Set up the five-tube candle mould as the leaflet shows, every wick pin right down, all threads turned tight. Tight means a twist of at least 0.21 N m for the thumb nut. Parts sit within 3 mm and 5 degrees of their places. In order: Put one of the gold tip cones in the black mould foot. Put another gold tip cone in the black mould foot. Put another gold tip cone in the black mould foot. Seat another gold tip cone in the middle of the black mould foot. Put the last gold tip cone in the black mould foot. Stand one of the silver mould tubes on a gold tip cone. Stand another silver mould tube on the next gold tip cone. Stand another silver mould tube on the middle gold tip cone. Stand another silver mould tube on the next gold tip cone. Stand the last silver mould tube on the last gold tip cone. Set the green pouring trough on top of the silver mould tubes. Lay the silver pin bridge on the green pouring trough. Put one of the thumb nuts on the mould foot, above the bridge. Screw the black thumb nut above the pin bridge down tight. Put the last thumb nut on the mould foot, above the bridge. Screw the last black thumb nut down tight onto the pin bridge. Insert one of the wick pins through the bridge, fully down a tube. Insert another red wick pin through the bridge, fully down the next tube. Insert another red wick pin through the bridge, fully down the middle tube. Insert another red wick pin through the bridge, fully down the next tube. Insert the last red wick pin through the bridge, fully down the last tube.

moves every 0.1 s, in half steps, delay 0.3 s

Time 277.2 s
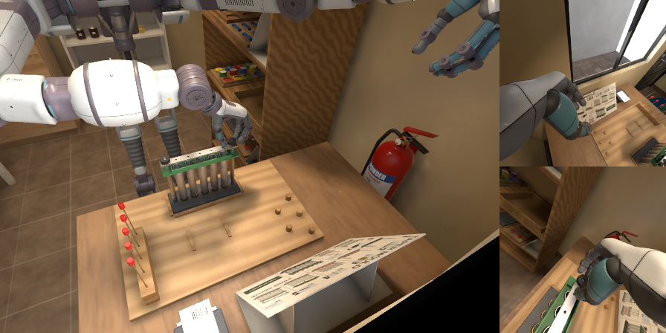C545 R490638419500600499580500560033t521531653i534584654m509585654e363576371 L594551383447585504479483596042t522473653i530411655m506411654e539546470

R500500500499506502500t500498500m500496500
R499500502500522500500i500496500m500496500
R499500502500538500500t500501500i500501500m500499500
R498500499500556500500t501509499i499499500m500497499e469472488
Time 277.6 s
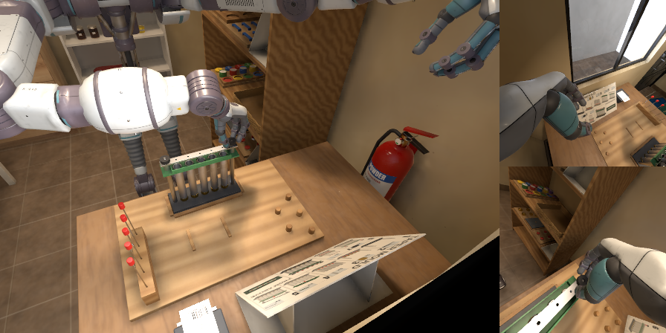C545 R490638419500600500563500577025t521535653i534581654m509580654e367581373 L594551383447585504479483596042t522473653i530411655m506411654e539546470

R500500497500566500500t501516497i499496499m500494497e467478490
R500498500501568498500t502518495i499493498m499491496
R499500502500568497500e482504497
R500498503500568497500t502517495i499492498m499491497
